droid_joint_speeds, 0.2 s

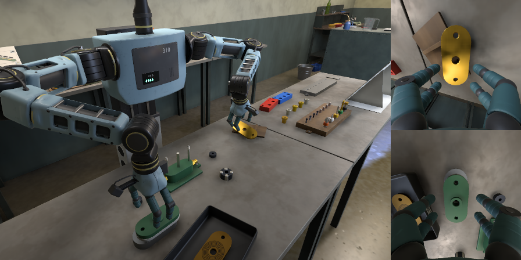R joints 101 64 -114 108 -90 75 45, 450 -291 88, 0 0 -100, -100 2 0, 69, tips 19 -43 131, 19 43 131, -19 43 131, -19 -43 131. L joints 73 69 -96 134 -109 102 -27, 294 297 62, -16 35 -92, -10 -93 -34, 55, tips 19 36 131, 19 -34 131, -19 -35 131, -19 35 131. Torso joints 734. Base. Camera 834 -503 554, -63 60 -49, 70 72 -2

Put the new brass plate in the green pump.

[0.00, 0.00, 0.00, -0.01, 0.00, 0.00, -0.01, 0.38, 0.000, 0.000, 0.000, 0.000, 0.000, 0.000, 0.000, 0.000, 0.000, 0.000, 0.000, 0.000, -0.15, 0.04, -0.11, -0.09, -0.23, -0.18, -0.06, 0.44, 0.000, 0.005, 0.003, 0.000, -0.009, 0.000, 0.000, -0.008, -0.001, 0.000, 0.010, 0.000, 0.000, 0.000, 0.000, 0.00]
